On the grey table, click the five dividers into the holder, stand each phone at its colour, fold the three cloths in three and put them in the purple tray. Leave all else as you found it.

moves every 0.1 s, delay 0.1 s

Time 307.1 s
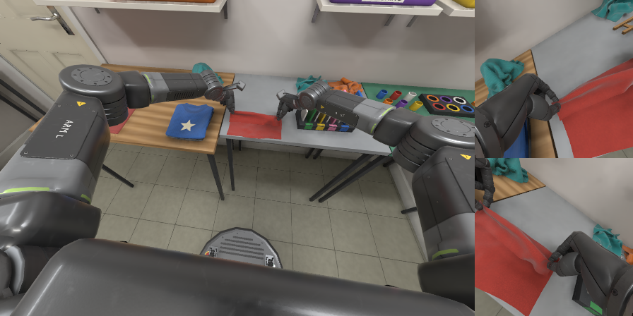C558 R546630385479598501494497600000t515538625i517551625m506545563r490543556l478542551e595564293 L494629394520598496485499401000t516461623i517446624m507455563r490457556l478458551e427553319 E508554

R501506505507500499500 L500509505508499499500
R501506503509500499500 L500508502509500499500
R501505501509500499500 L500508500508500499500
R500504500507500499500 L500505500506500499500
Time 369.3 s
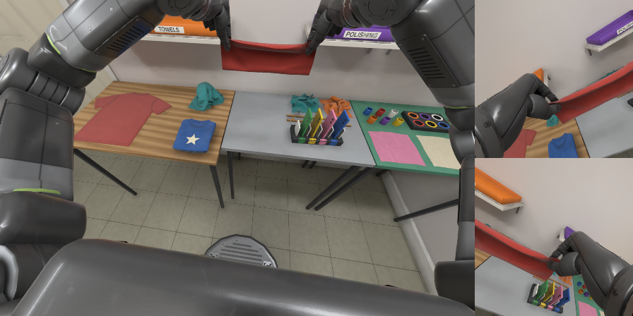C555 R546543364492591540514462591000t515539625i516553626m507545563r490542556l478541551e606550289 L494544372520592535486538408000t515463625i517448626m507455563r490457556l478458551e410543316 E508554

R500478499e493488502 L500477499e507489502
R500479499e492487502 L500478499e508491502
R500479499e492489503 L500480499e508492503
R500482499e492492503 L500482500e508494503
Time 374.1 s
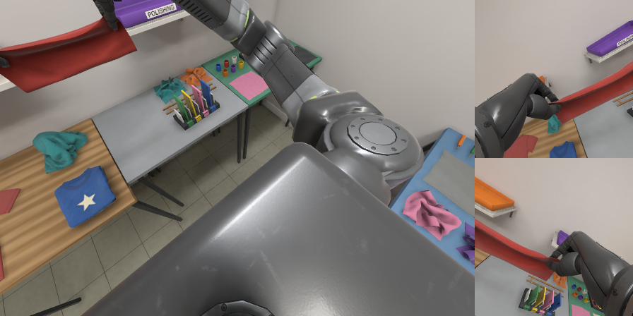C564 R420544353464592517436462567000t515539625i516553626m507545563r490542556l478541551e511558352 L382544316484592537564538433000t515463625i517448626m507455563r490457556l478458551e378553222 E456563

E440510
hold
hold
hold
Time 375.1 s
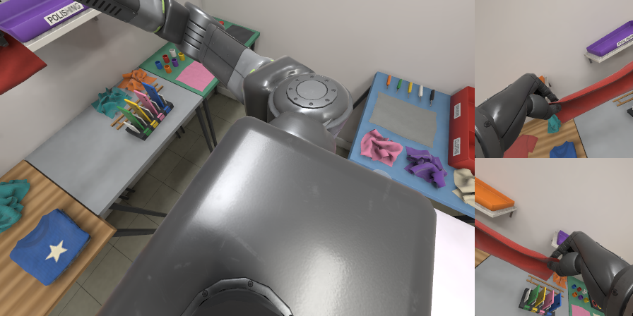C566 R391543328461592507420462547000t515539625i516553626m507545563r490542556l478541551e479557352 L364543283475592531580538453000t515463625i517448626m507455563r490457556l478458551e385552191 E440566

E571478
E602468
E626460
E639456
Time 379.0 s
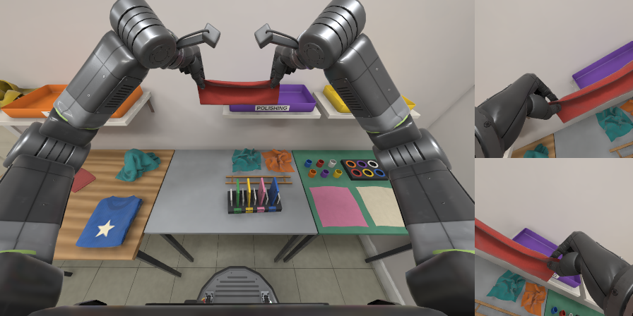C547 R527549370486592537501462593000t515539625i516553626m507545563r490542556l478541551e591563306 L474549370515592537499538407000t515463625i517448626m507455563r490457556l478458551e405559306 E500547

B525453500
B522459500
B518466500
B514474500
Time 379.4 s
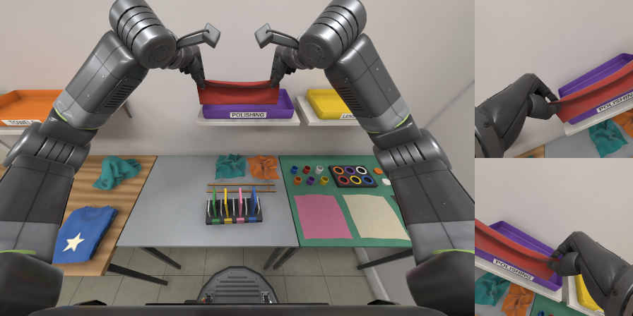C547 R526549369486592537501463593000t515539625i516553626m507545563r490542556l478541551e590563305 L474549370514592537499538407000t515463625i517448626m507455563r490457556l478458551e404558305 E500547

B509482500
B504491500
hold
hold
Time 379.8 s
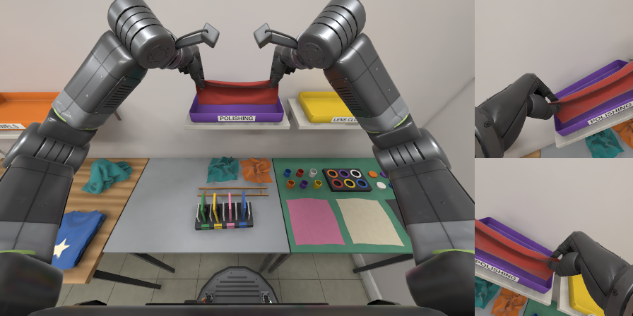C547 R526549369486592537501463593000t515539625i516553626m507545563r490542556l478541551e589563305 L473549370514592537499538407000t515463625i517448626m507455563r490457556l478458551e403558305 E500547

hold
hold
hold
hold
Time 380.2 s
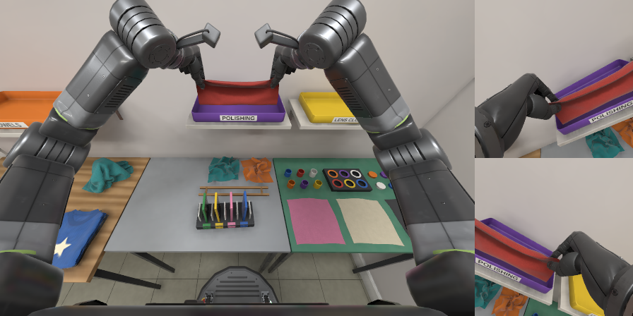C547 R527549370487592537501462593000t515539625i516553626m507545563r490542556l478541551e592563306 L474549370515592537499538407000t515463625i517448626m507455563r490457556l478458551e406558306 E500547

hold
hold
hold
hold
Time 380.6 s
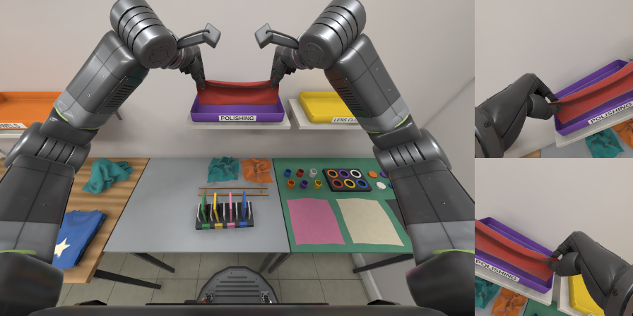C547 R527549370486592537501462593000t515539625i516553626m507545563r490542556l478541551e591563306 L474549370514592537499538407000t515463625i517448626m507455563r490457556l478458551e405558306 E500547

hold
hold
R500500504501500500500 L501500504501500500500
R500502509502500500500 L500502509502500501500
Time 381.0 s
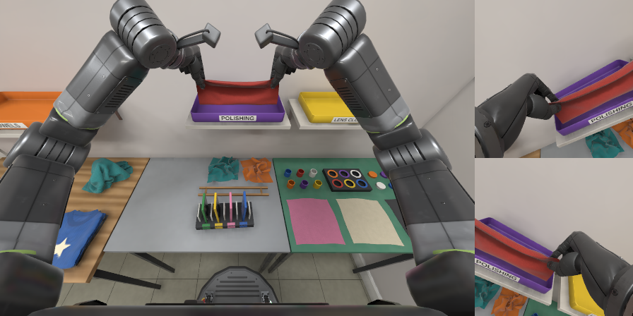C547 R527549371486592538501462592000t515539625i516553626m507545563r490542556l478541551e591563306 L474549371515591538499538408000t515463625i517448626m507455563r490457556l478458551e405559306 E500547

R500504515504500499500 L500504515504500501500
R500504519505500499500 L500504519505499501500
R500505523505501499500 L500505523505499501500
R500505525506501499500 L500505525506499501500
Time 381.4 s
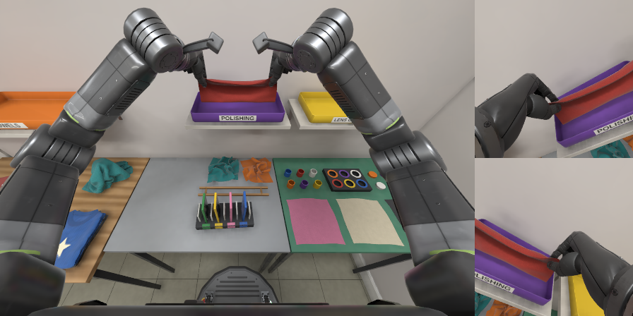C547 R527551378487590542500457590000t515539625i516553626m507545563r490542556l478541551e590565306 L474551378513590542499543410000t516463625i517448626m507455563r490457556l478458551e406560307 E500547

R500505526506500499500 L500506525506499501500
R500506525506500499500 L500506524506499501500
R500508524507500499500 L500508524507499501500
R501510523507500499500 L500510523507500500500
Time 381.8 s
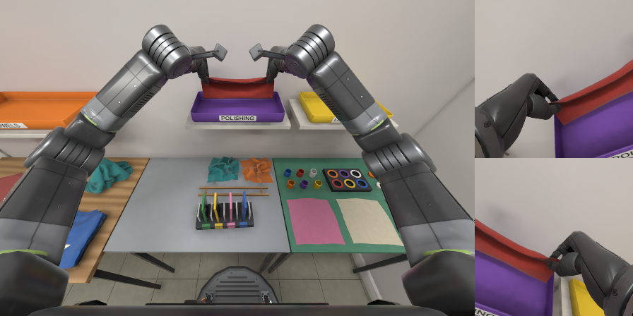C547 R527554391489585551500449586000t515539625i516553626m507545563r490542556l478541551e587568307 L474555392511585551500551414000t516463625i517448626m507455563r490457556l478458551e410564308 E500547

R501513521507500500500 L500513521507500500500
R500516520508501500500 L500516520507500500500e502511499
R500517518507501500500 L500516518507500500500
R500514515506500500500e498510498 L499514515507500500500
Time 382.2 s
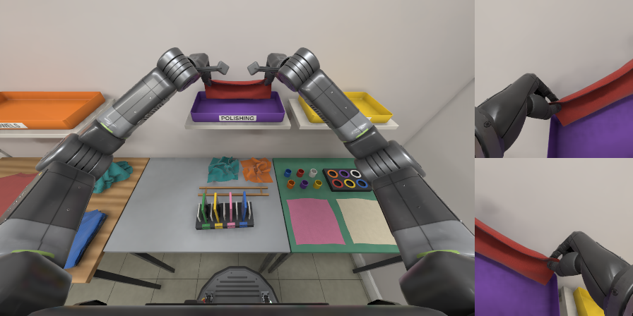C547 R527560400490580559500441581000t515539625i516553626m507545563r490542556l478541551e586572306 L474560400511581558499559419000t516463625i517448626m507455563r490457556l478458551e411567308 E500547

R500511511505500500500e499507498 L500511511505500500500
R500509508504500500500 L500508508504500500500
R500504504 L500504504
hold
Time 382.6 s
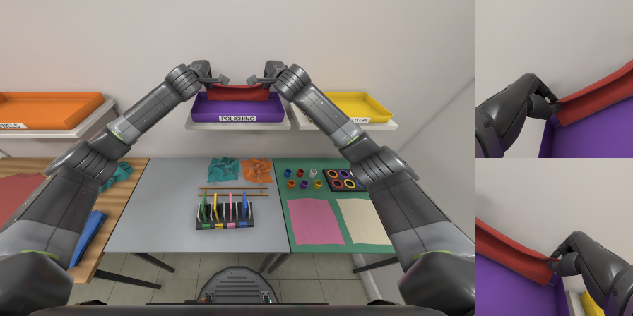C547 R527565405490577563500436577000t515539625i516553626m507545563r490542556l478541551e585576305 L474565405511577563499564423000t516463625i517448626m507455563r490457556l478458551e412571307 E500547

R500498498501500500500
hold
hold
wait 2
R500501498 L500501498
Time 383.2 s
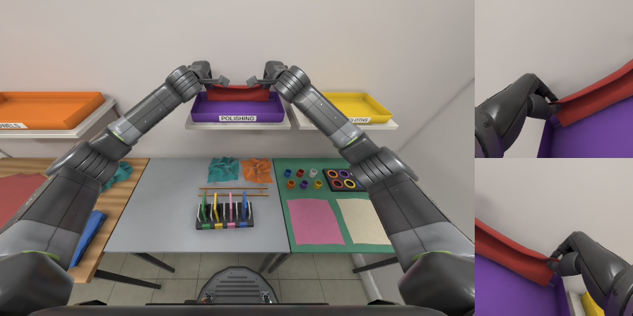C547 R527565405490576564500436577000t515539625i516553626m507545563r490542556l478541551e585576305 L474565406511576564499564423000t516463625i517448626m507455563r490457556l478458551e412572307 E500547

R500504497 L500504496
R500507494499500500500 L500506494
R500508492 L500507492499500500500
R501507490497500500500 L499507490497499500500
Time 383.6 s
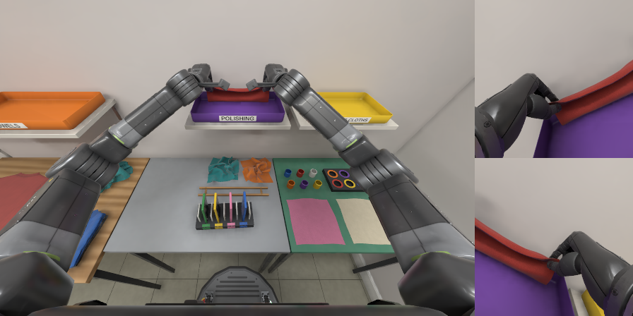C547 R527568404490577563500436577000t515539625i516553626m507545563r490542556l478541551e586578305 L474568404511576563499564423000t516463625i517448626m507455563r490457556l478458551e412573306 E500547

R500506487496500500500 L500507487496500500500
R500506486495500500500 L500506486495500500500
R500507486494500500500 L500506486494500500500
R500506487493500500500 L500506487494500500500
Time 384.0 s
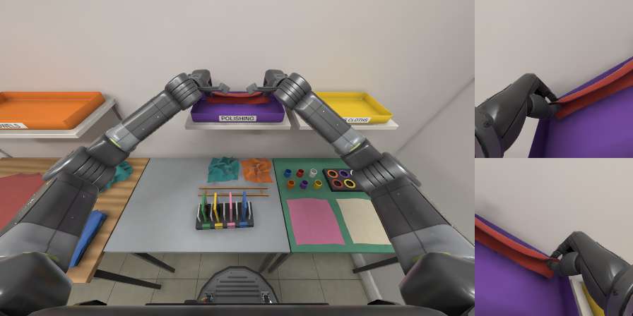C547 R527571399490580559500441581000t515539625i516553626m507545563r490542556l478541551e587579304 L474571399511580559500559419000t516463625i517448626m507455563r490457556l478458551e410575305 E500547

R500507487493500500500 L500507487494500500500
R500507488494500500500 L500508488493500500500
R500509488494500500500 L500509488494500500500
R500508489495500500500 L500508489495500500500
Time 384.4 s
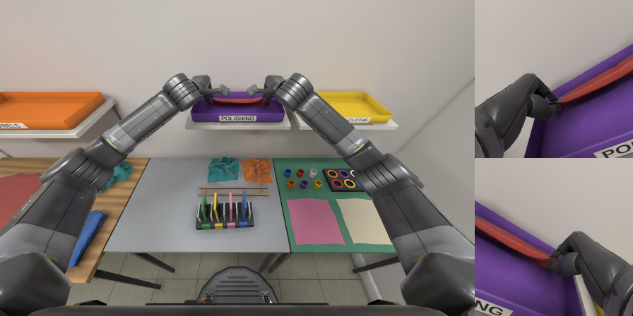C547 R527576393490586550500450587000t515539625i516553626m507545563r490542556l478541551e589580303 L474576393511586550500550414000t516463625i517448626m507455563r490457556l478458551e408575305 E500547

R500507491496500500500 L500508491496500500500
R500506493497500500500 L500506493497500500500
R500506494497500500500e503499499 L500505494497500500500
Le498497500
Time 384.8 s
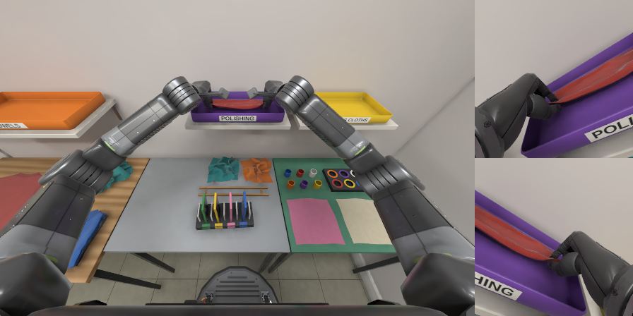C547 R527579390490588546500454589000t515539625i516553626m507545563r490542556l478541551e589580302 L474579391511588546500546411000t515463625i517448626m507455563r490457556l478458551e408576304 E500547

L500500498
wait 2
R500498499t501513495i502486495m500500501r500500501 L500499499t501486495i502513495m500500501r499500501
R500497499t501504498i501496498m500499505r500499502l500500502 L500497499t500495497i500502498m500501505r500502503l500501501
R500495498t500493499i499508499m500498508r500498505l500499503 L500496498t500505499i499490500m500501509r500502505l500501504
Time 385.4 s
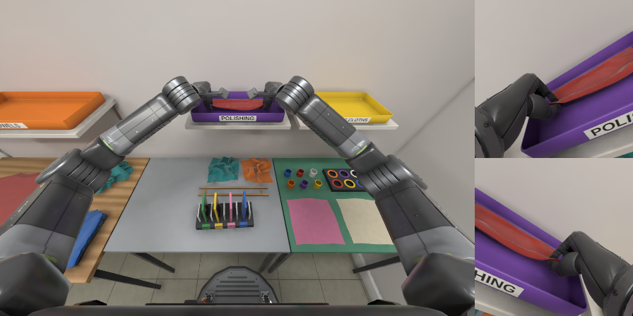C547 R527579390490589545500455589000t515539625i516553626m507545563r490542556l478541551e590580302 L474579390511589545500545411000t515463625i517448626m507455563r490457556l478458551e407575304 E500547

R500494497t500490500i499513500m500500506r500498508l501498507 L500495497t500508499i498482501m500499507r500502508l501502505
R500495496t500488500i499513499m500500503r500499507l501498506 L500495496t500508500i498482499m500500506
R500497496t500493500i499507500m500500502 L500496496i499492499r500500504l500501502
R500497495t500498500m499500502r500500502l500500502 L500497495499500500500t500502500i500500499m500501503r500500502l500500502
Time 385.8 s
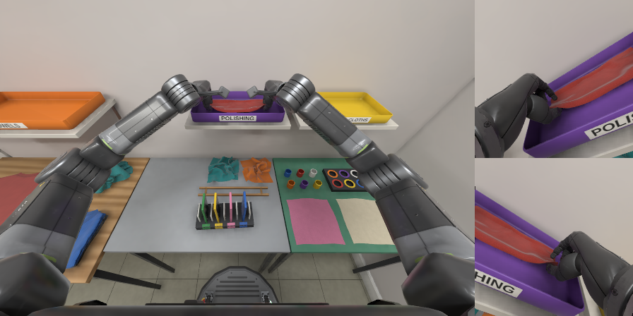C547 R527578389490589545500455589009t515530624i516564625m507544570r490540564l479539558e590579302 L474578390511589545500545411011t515471624i515434626m507455572r490460564l479460556e407574304 E500547

R501498494498500500500m499500502l500500501 L500497494498500500500i500502500
R501497493497500500500m500500502 L500496493497500500500r500500501l500500502
R500495494496500500500m500500502 L500495494496500500500
R499491495495500500500m500500502 L500492495496500500500
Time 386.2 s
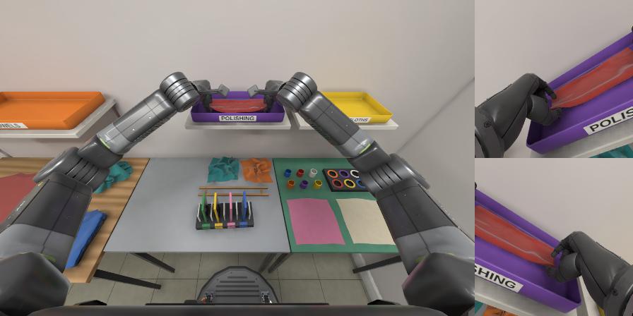C547 R527577387490590542500458591012t515528624i515566625m506543573r490540566l478539560e590578303 L474577387511590542500542409012t515472624i515434625m507456574r490460566l478460558e407573304 E500547

R500487496495500500500 L500488497495500500500l501500501
R500482495495500500500 L500483495494500500500
R501480493494500500500 L500480492493500500500
R502480488493500500500 L498479487493500500500
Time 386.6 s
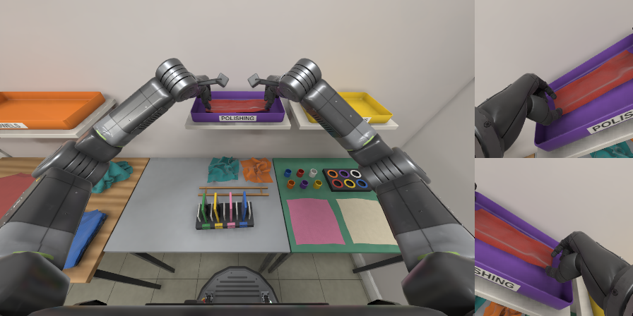C547 R527571385489593535501465594012t515528624i515566625m506543574r490540566l478539560e589573305 L474572385511593534500535406012t515472624i515434625m507456574r490460566l479460559e409568306 E500547

R503482482493500500500 L497482482493500500500
R503485477493500500500 L496485477494500500500
R504488474494500500500 L495488474494500500500
R505493473494500500500 L495493473494500500500e492493497
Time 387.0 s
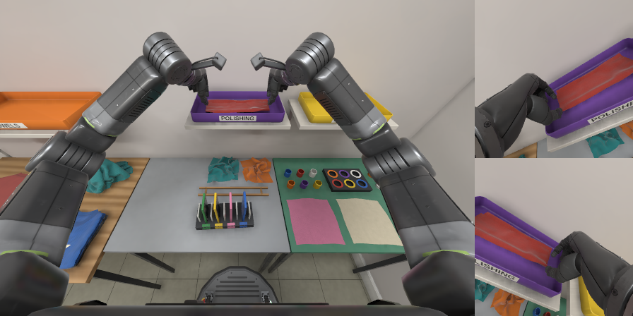C547 R528565378489596526501474596012t515528624i515566625m506543574r490540566l478539560e589569306 L473565378511596526500526404012t515472624i515434625m507456574r490460566l479460559e408565307 E500547

R505496472495500500500 L496496473495500500500
R505500472495500499500e509498496 L496500472496500501500
R504503473496500499500e510499495 L496503472496500500500
R504504475497500500500 L496504474496500500500
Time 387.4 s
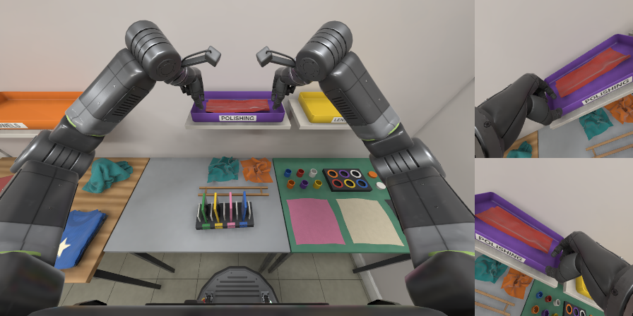C547 R530564367490598519501481598012t515528624i515566625m506543574r490540566l478539560e592568304 L471564367511598519500520402012t515472624i515434625m507456574r490460566l479460559e404563305 E500547

R503504477497500500500 L497504477497500500500
R503503481497500500500 L498503482497500500500
R502502486 L498502486
R501501492 L499501492
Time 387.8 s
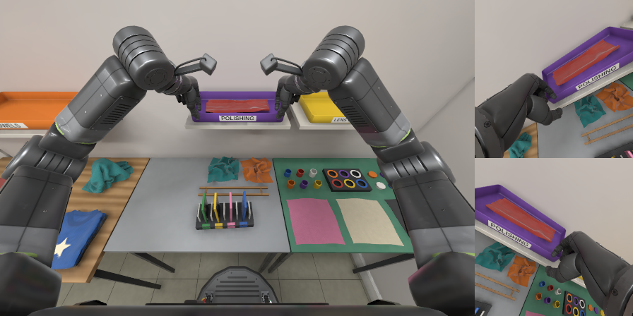C547 R532566357490598515501485599012t515528624i515566625m506543574r490540566l478539560e596569302 L470566357511598515500515401012t515472624i515434625m507456574r490460566l479460559e401564303 E500547

R500500496499500500500
R500499499
hold
R500499498 L500499498t500502500i500499500
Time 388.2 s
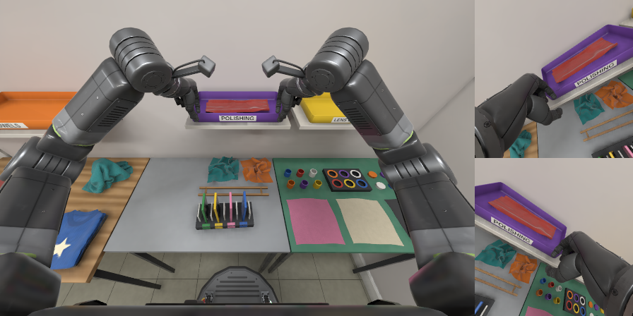C547 R532567355490598514501486599012t515528624i515566625m506543574r490540566l478539560e596570302 L469567356511598514500514401012t515472624i515434625m507456574r490460566l479460559e400565303 E500547

R499503493 L501502494
R498508488 L501506490i500499500
R495514484500499500500 L501511486
R492518483500499501500 L501515484500500499500
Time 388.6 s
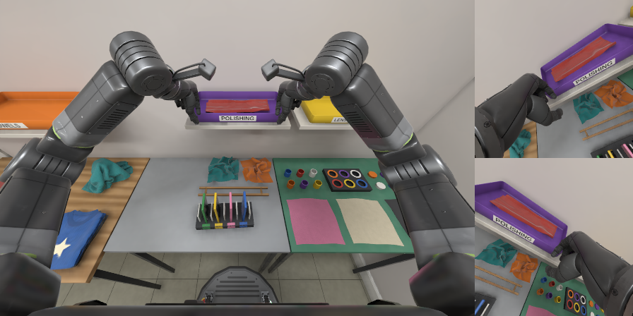C547 R531568353490598514501486599012t515528624i515566625m506543574r490540566l478539560e597571301 L469568354511598514500514401015t515474624i515433625m507456574r490460566l479460559e400566302 E500547

R487521485500499503500 L500520485499499498500
R482524488500498504500 L498523487499498496500
R477526491500497505500 L495526490500498495500
R475525494501497505500 L492527492500498494500
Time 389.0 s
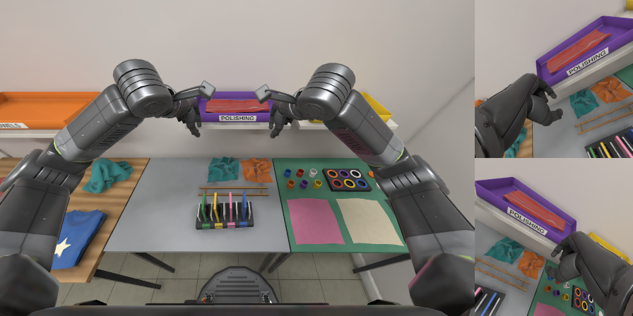C547 R526578347486598514499486599012t515528624i515566625m506543574r490540566l478539560e596578300 L469577348514598514502513401015t515474624i515433625m507456574r490460566l479460559e397572299 E500547

R477523495501497505500 L492526494499498494500
R480521495500498504500 L494523495499498494500e486512483
R484517495500498503500 L496518496500498496500
R488512496500498503500 L497513496500498497500
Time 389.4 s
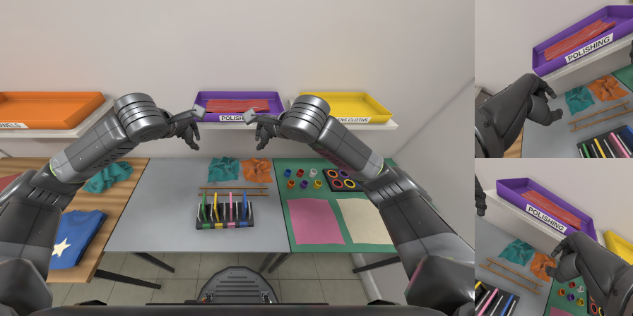C547 R516588345479597514496485599012t515528624i515566625m506543574r490540566l478539560e593586298 L467588346522597513506512401015t515474624i515433625m507456574r490460566l479460559e391579291 E500547

R495506498 L498506497
hold
L501499499
R501499499
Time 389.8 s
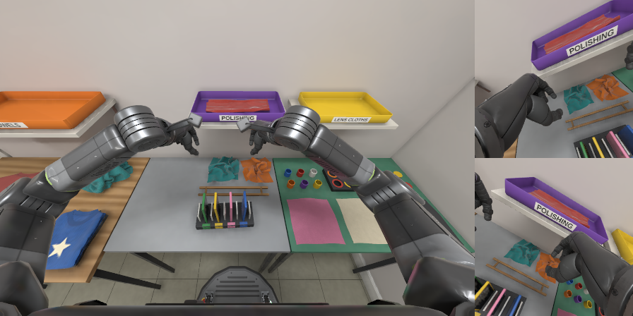C547 R512592345476596513495485599012t515528624i515566625m506543574r490540566l478539560e592589297 L466592345524596514508512401015t515474624i515433625m507456574r490460566l479460559e388581288 E500547

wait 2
R500501499 L501501499
R500506499e497511499 L501506499e504514500
R501513499e493524499 L500513499e507527500
R501519499e492532498 L500520499e507534501
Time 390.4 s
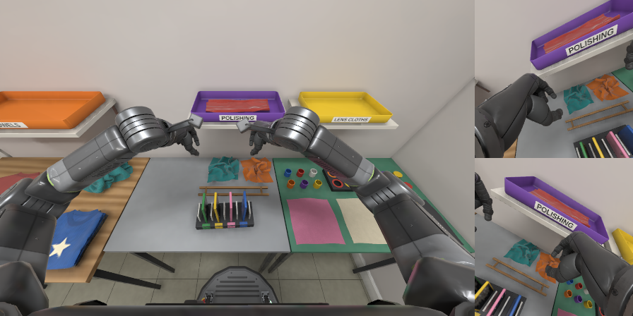C547 R512592345476596513495485599012t515528624i515566625m506543574r490540566l478539560e592590297 L466592345524596514508512401015t515474624i515433625m507456574r490460566l479460559e389582288 E500547

R500524499e493535497 L500524499500500500500e506535500
R500526499e494535497 L501526499e506535499
R500523499e494531499 L500523500e505530501
R500519499e495527501 L500520500e504527502
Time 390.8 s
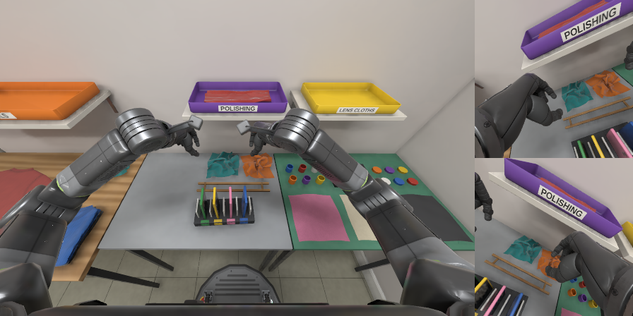C548 R512594344476596513495485599012t515528624i515566625m506543574r490540566l478539560e588597295 L466594344524596513508512401015t515474624i515433625m507456574r490460566l479460559e392590287 E500547

R501519499e495527501 L501519499e504527503
R501519499e495527502 L501519498e504527503
R500520499e494528502 L501519499e504528503
R500520499e494528502 L500520499e505528504
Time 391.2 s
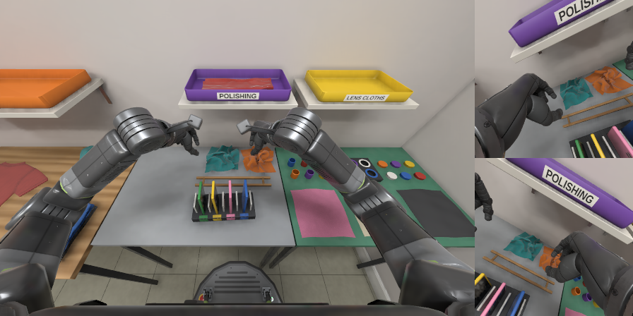C549 R513593342476596513495485599012t515528624i515566625m506543574r490540566l478539560e587598293 L466593342524596513508512401015t515474624i515433625m507456574r490460566l479460559e393591286 E500547

R500521499e494529502 L500520499e505529504
R501520499e492530503 L500520499e506530504
R501515499e490528505 L501515499e507528507
R500508498e489522506 L501508498e508522508
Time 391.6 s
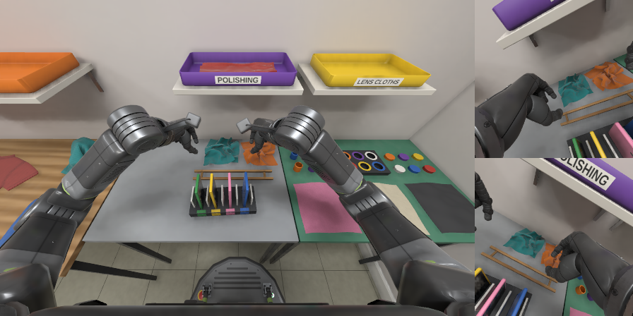C550 R512592339476596513495485599012t515528624i515566625m506543574r490540566l478539560e584600291 L466592339524596513508512401015t515474624i515433625m507456574r490460566l479460559e395593284 E500547

Re492512503 Le507513505
hold
hold
hold
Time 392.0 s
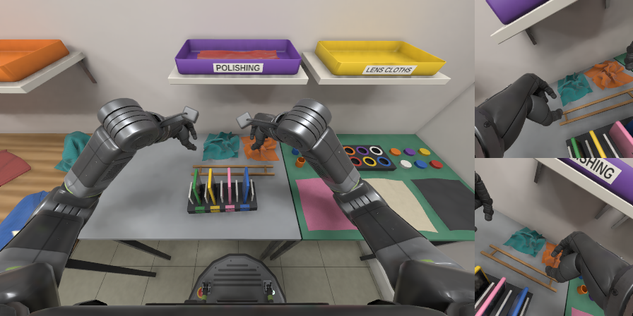C551 R512589336476596513495485599012t515528624i515566625m506543574r490540566l478539560e580601291 L466589337524596514508512401015t515474624i515433625m507456574r490460566l479460559e398595284 E500547

hold
R499504503 L500505503499498499500
R496509506498500501500 L499510506499497499500
R493515509497500501500 L498514509499496498500
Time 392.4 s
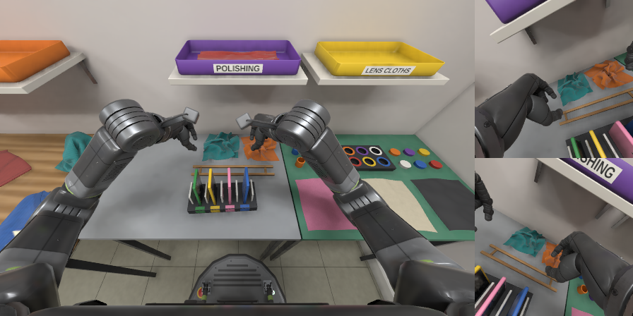C551 R512590337476596513495485599012t515528624i515566625m506543574r490540566l478539560e580602291 L466591337525596513509511401015t515474624i515433625m507456574r490460566l479460559e398595284 E500547

R491519511497500502500 L498517511499494498500
R490521513496500502500 L498522513498493497500
R489523514495499502500 L498523515498492497500
R488524515496499502500 L497524516497492497500
